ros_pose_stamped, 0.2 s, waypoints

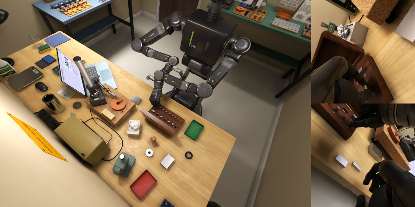R 292 -155 804, 4 -24 -97, 100 -6 6, 11, tips 17 28 106, 18 66 108, 6 43 74, -10 41 66, -21 39 59. L 465 -48 809, 0 38 -93, -100 -4 -2, 0, tips 16 -36 124, 16 -56 125, 6 -45 63, -10 -43 56, -22 -42 51. Base. Camera 943 254 1712, -45 -30 -84, -60 80 4
right_pose: {position: {x: 0.2915, y: -0.1552, z: 0.8038}, orientation: {x: 0.726, y: 0.677, z: -0.067, w: 0.101}}
right_gripper: {position: 0.0112}
right_thumb: {thumb_x: 0.0174, thumb_y: 0.0283, thumb_z: 0.1061}
right_index: {index_x: 0.0176, index_y: 0.0660, index_z: 0.1076}
right_middle: {middle_x: 0.0063, middle_y: 0.0430, middle_z: 0.0739}
right_ring: {ring_x: -0.0095, ring_y: 0.0405, ring_z: 0.0660}
right_little: {little_x: -0.0210, little_y: 0.0394, little_z: 0.0591}
left_pose: {position: {x: 0.4647, y: -0.0480, z: 0.8093}, orientation: {x: -0.708, y: 0.680, z: 0.131, w: 0.140}}
left_gripper: {position: 0.0000}
left_thumb: {thumb_x: 0.0161, thumb_y: -0.0364, thumb_z: 0.1241}
left_index: {index_x: 0.0162, index_y: -0.0556, index_z: 0.1250}
left_middle: {middle_x: 0.0064, middle_y: -0.0453, middle_z: 0.0630}
left_ring: {ring_x: -0.0101, ring_y: -0.0429, ring_z: 0.0557}
left_little: {little_x: -0.0218, little_y: -0.0416, little_z: 0.0510}
base: {forward: 0.0000, left: 0.0000, turn_left: 0.000}

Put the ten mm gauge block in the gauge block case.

right_pose: {position: {x: 0.2920, y: -0.1552, z: 0.8032}, orientation: {x: 0.726, y: 0.677, z: -0.067, w: 0.101}}
right_gripper: {position: 0.0118}
right_thumb: {thumb_x: 0.0174, thumb_y: 0.0284, thumb_z: 0.1061}
right_index: {index_x: 0.0179, index_y: 0.0658, index_z: 0.1075}
right_middle: {middle_x: 0.0063, middle_y: 0.0431, middle_z: 0.0741}
right_ring: {ring_x: -0.0095, ring_y: 0.0405, ring_z: 0.0661}
right_little: {little_x: -0.0216, little_y: 0.0394, little_z: 0.0584}
left_pose: {position: {x: 0.4646, y: -0.0478, z: 0.8057}, orientation: {x: -0.708, y: 0.679, z: 0.132, w: 0.141}}
left_thumb: {thumb_x: 0.0161, thumb_y: -0.0348, thumb_z: 0.1242}
left_index: {index_x: 0.0162, index_y: -0.0573, index_z: 0.1250}
left_middle: {middle_x: 0.0063, middle_y: -0.0452, middle_z: 0.0628}
left_ring: {ring_x: -0.0102, ring_y: -0.0432, ring_z: 0.0554}
left_little: {little_x: -0.0212, little_y: -0.0408, little_z: 0.0512}
base: {forward: 0.0002, left: 0.0001, turn_left: 0.000}
